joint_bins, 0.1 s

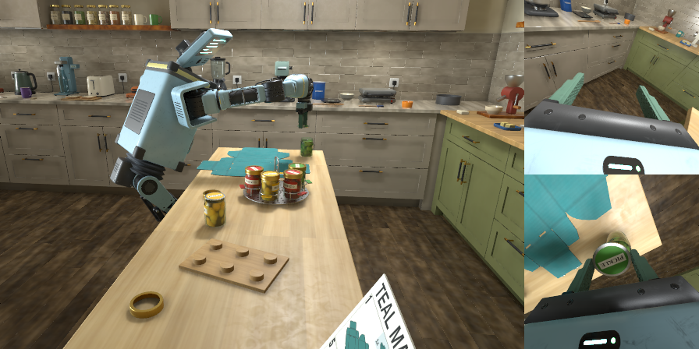R joints 129 34 -101 63 100 -91 -94, 636 -297 172, 0 -1 -100, 85 53 0, 65. L joints 109 65 -83 130 15 -67 -99, 590 279 251, 96 2 -27, 2 -100 0, 94. Torso joints 405. Base. Camera -647 -1776 553, 54 78 -32, 82 -57 1

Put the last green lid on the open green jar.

128 127 128 127 128 128 128 141 128 128 128 128 128 128 128 218 128 128 128 128
